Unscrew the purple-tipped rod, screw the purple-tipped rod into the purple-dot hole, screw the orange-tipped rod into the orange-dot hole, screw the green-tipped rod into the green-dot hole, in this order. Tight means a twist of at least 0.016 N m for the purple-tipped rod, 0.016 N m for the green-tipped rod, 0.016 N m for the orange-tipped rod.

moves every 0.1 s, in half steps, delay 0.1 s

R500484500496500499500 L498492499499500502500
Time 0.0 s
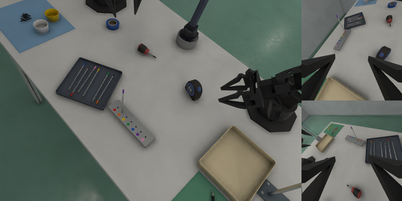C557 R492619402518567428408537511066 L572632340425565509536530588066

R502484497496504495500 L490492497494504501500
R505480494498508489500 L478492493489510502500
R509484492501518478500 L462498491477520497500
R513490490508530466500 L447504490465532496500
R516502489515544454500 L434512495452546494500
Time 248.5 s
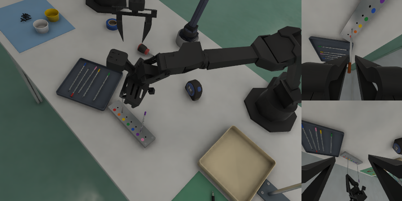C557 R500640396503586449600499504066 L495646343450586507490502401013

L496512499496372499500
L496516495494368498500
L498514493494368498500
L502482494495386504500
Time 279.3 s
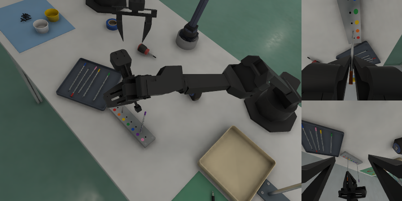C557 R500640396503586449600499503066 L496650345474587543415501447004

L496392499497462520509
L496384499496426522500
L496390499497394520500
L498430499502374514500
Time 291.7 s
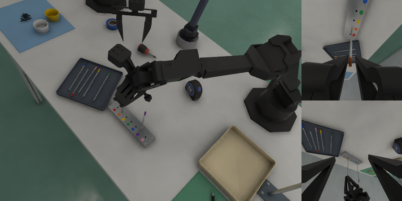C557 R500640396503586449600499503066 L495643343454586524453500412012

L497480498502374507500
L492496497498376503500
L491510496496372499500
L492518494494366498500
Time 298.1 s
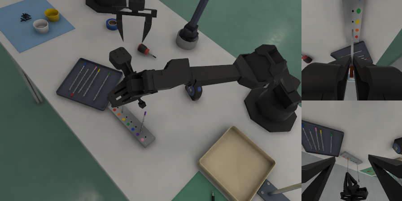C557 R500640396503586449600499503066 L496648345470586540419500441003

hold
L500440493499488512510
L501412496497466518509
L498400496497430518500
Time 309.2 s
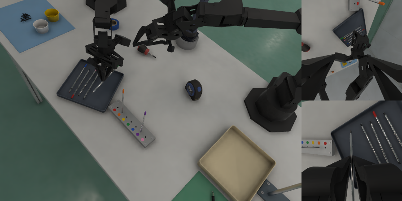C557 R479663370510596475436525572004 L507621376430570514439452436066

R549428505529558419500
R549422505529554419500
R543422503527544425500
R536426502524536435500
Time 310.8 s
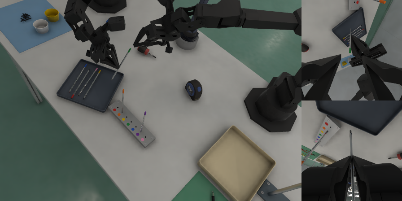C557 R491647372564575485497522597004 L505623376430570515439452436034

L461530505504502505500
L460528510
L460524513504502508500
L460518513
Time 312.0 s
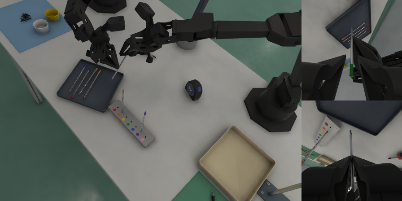C557 R491647372564575485497522597004 L494636379429568517439453436024

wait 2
L495486496501500506476
L498492493500498503500
L498494493
hold
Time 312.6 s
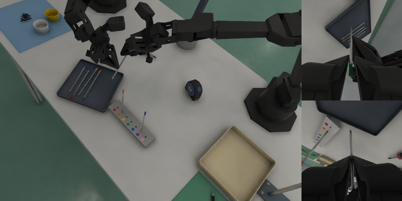C557 R491647372564575485497522597004 L494636378429568517439453436002

R501486498498500499500
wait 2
R501486498498500499516
hold
L498492493
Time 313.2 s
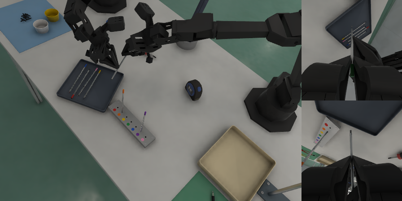C557 R491647373565575485497522598006 L494636378429568517439453436001

hold
hold
hold
R495452496490500500540 L506462495501500508500
R491422498486502502540 L514438491503498510500
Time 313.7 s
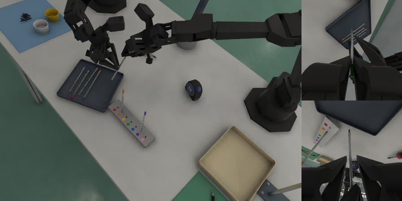C557 R491647373565575486497521598021 L494637378429569517439453436001

R488412509491508506540 L523426480508488506500
R488406519498518509500 L525416467513478502500
R493406530509534514500 L527418451521462496500
R501418536520548517500 L525434434527448488500
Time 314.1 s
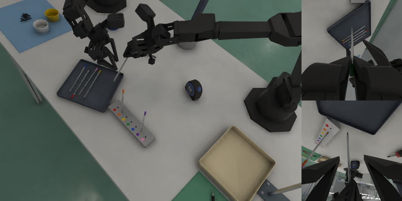C557 R489643374562577484502519598057 L496635375430570515443458430001

R511432538526566522500 L518462420532430481500
R519444542526578525500 L512486411531418479500
R526450545522588524500 L511496406530412480500
R528454549513594522500 L514506405526408482500
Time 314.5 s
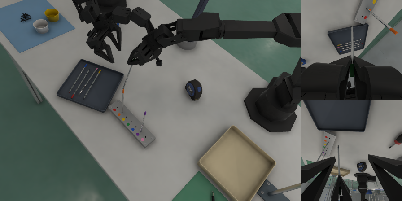C557 R489639379545587481539500592066 L500634364437578502469478408001

R547454553503588520500 L515508401527400488500
R551452556494590515500 L516502402522400491500
R533456553485596506500 L517496405517402498500
R527460551476596499500 L516496406513404502500
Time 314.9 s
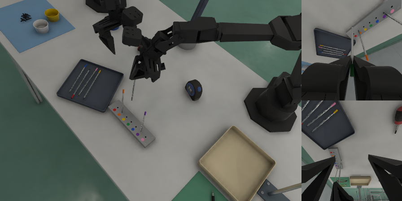C557 R493639386525593473576499565066 L502637352447584486514492401001

R527464548470586493500 L511498413507412508500
R526468545468570489500 L505500421503426510500
R525472537471550488500 L495498434500444510500
R519474527476532489500 L489496444500462510500
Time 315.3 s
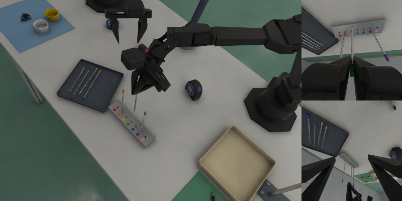C557 R497639393507590457598502519066 L505640339458585468559499420001

R512476517480518493500 L485490461
R507474510486508495500 L484486475500490507500
L486482485
R502468501
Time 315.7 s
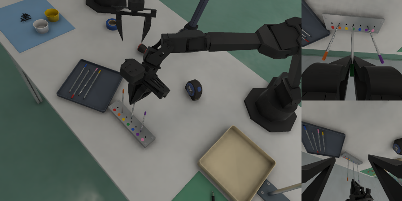C557 R499640397503587450600499504066 L503642332462584462572501430001

R501472498494500498500 L495480494
R501476496
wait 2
L501488496500500503500
L505498494502500501500
L506506492503500500500
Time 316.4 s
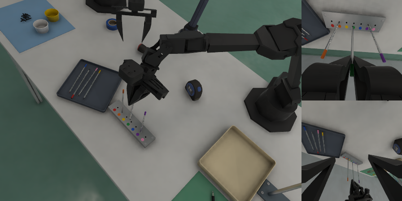C557 R500641397503587450600499503066 L503642332462584462572501431001

L506508492501500498500
L503506492501500498500
L500504493
L499500494502500501500
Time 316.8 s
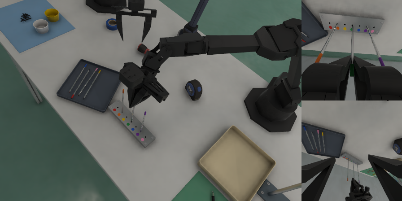C557 R500640397503587450600499503066 L504644331463585463572501431001

hold
hold
hold
L498490499
hold
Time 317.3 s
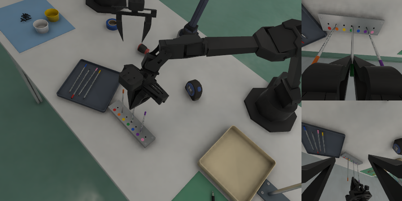C557 R500640397503587450600499503066 L504645330464586463572501431001

hold
L496490502
L495490506499502504500
L494490508
L494492508499504504500
L494490505
hold
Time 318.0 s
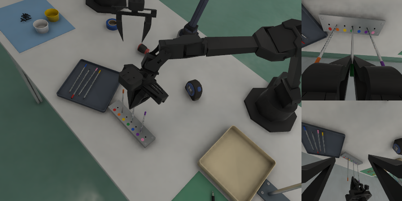C557 R500640397503587450600499503066 L503646331463586464572501430001

hold
hold
hold
hold
hold
hold
hold
L497490498500500503500
L496490495
hold
L495492494
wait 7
L495460496498500509500
L495436496498500513500
L494432501496500515500
L496432505495500514500
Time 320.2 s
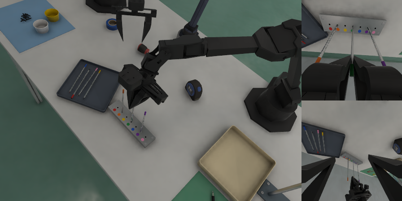C557 R500640397503587450600499503066 L503646331463586464571501430001

L497434508494500515500
L498436509
hold
L500442503
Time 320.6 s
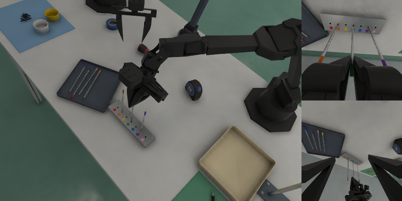C557 R500640397503587450600499503066 L503645332462584462572501430001

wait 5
L501466496498500506500
L500486493498500503500
L500492490499498502500
L500496490
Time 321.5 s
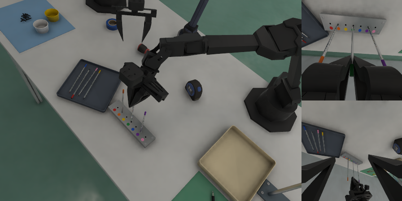C557 R500640397503587450600499503066 L503645332462584462572500430001

hold
L499496494
hold
hold
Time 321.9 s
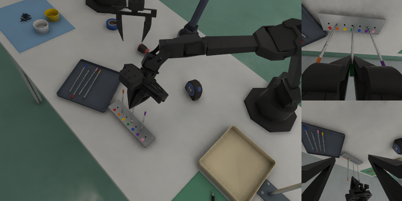C557 R500640396503587450600499503066 L503646331463584462572500431001

L498490496
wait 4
L497492500499502502500
L496492505
hold
L497494508
hold
L495494506500502503500
hold
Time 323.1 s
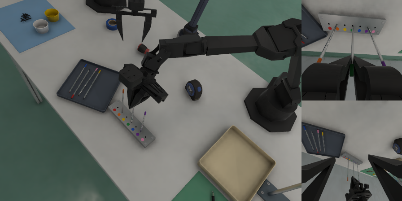C557 R500640396503587450600499503066 L503646331463584461572500430001

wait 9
L498496503
hold
hold
hold
hold
hold
hold
hold
L496466505500500507500
L495440504500500513500
L497436500
L501436496
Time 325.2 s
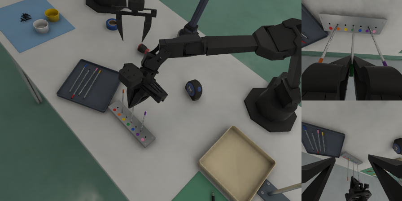C557 R500640396503586450600499503066 L503646332462584462571500430001

L502438494502500514500
L503438492
L505442494
hold
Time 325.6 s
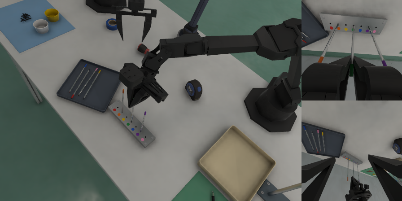C557 R500640396503586450600499503066 L503645331461584463571502430001

hold
L500446497
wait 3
L497468500500500507500
L494486501500502503500
L493492502
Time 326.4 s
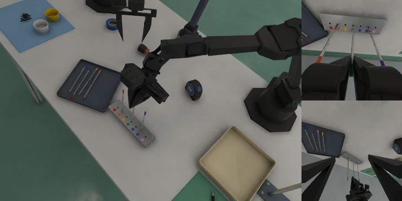C557 R500640396503586450600499503066 L503645331461584463571502430001

L493494502
hold
L493490500
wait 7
L494490498
L495492496
L494492495499500504500
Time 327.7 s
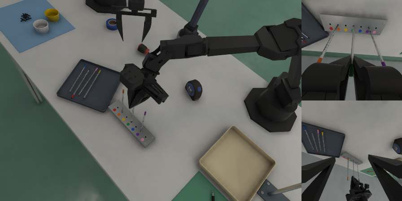C557 R500640396503586450600499503066 L503646331461584463571502430001

hold
L494492495499500504500
L494492495
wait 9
L493466500497502510500
L492448501498502513500
L492444504495506514500
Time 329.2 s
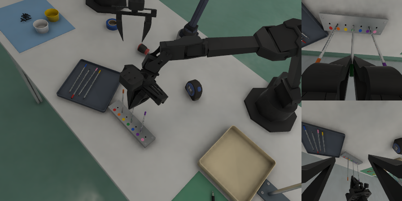C557 R500640396503586450600499503066 L503646331461584463571502430001

L491446506495508514500
L494446505495514514500
L494448505496520515500
L495450506498534513500
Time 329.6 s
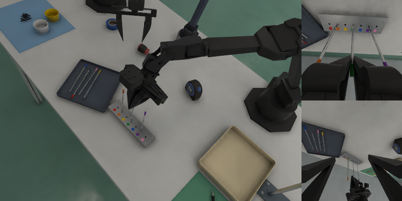C557 R500640396503586450600499503066 L503646331459584464567501426001

L496452509499546512500
L496454509499558512500
L497454510499566512500
L498452509499566512500
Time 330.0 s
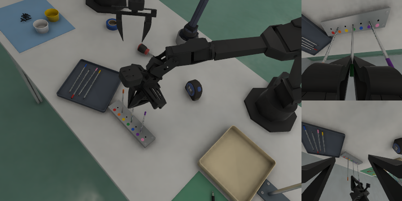C557 R500640396503586450600499503066 L502646332451583475547501412001

L498450506498562513500
L499450504498548513500
L499450502500534513500
L500450500500520513500
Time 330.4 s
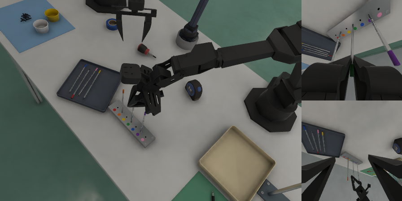C557 R500640396503586450600499503066 L502646333444583492515500401001

hold
hold
L500450497500500510512
hold
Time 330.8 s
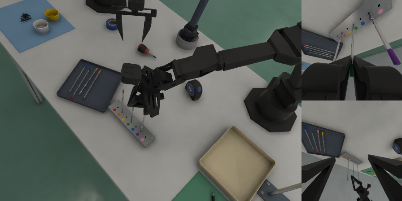C557 R500640396503586450600499503066 L502646334443582496509502400005

L501450498498498509500
hold
L500450500
L498444503498494509500
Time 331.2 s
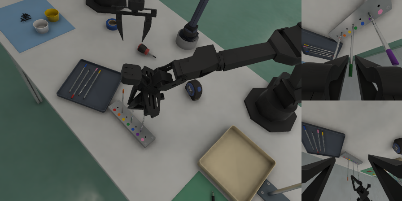C557 R500640396503586450600499503066 L502646333443582496509502400012

L498442506498486509500
L498458506500468500500
L501476506502452494500
L503484502503430490500
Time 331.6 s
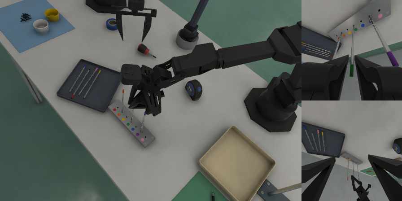C557 R500640396503586450600499503066 L502645334447584489524503403012

L504492498501412488500
L505496494500400490500
L503492490496392495500
L501490488494390498500
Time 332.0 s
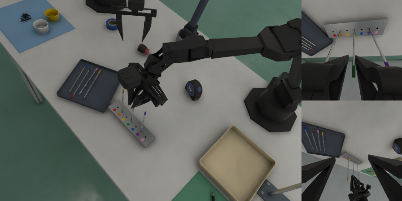C557 R500640396503586450600499503066 L504647333462588471564502423012

L503486490493392500500
L505478494493404502500
L508472499495418504500
L509468502496440505500
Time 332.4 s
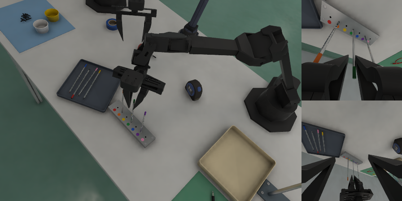C557 R500640396503586450600499503066 L505646332488587452597500476012

L508466503498458506500
L503468502498476506500
L502468501
L499474502498496506500
